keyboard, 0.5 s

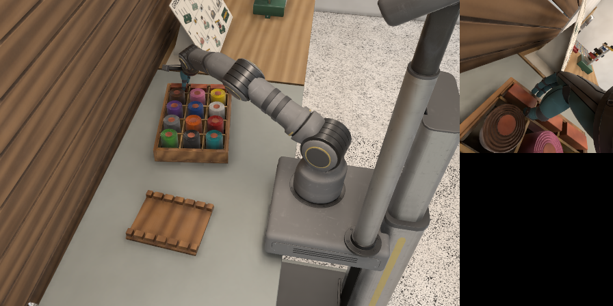R -158 1007 1332, -18 98 0, 5 1 100, 34, tips 13 17 104, 18 62 105, 3 65 106. Base. Camera 1878, 0 71 70, 100 0 0

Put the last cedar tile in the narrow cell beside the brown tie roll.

> r28 x2 index 0 -1 0 middle -1 -4 0
